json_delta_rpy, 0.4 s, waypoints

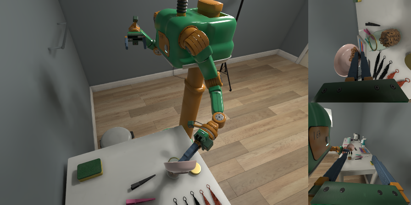R 250 -72 343, 21 97 -7, 98 -21 4, 80. L 239 466 124, 89 38 -26, -28 1 -96, 6. Camera 417 689 669, -24 -70 -68, -94 33 -1

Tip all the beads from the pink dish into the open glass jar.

{"right": {"position": {"x": 0.0, "y": -0.1, "z": 0.0}}, "left": {"position": {"x": -4.6, "y": -0.7, "z": -9.8}, "rotation": {"roll": 8.7, "pitch": -2.0, "yaw": -0.2}, "grip": 0.00}}
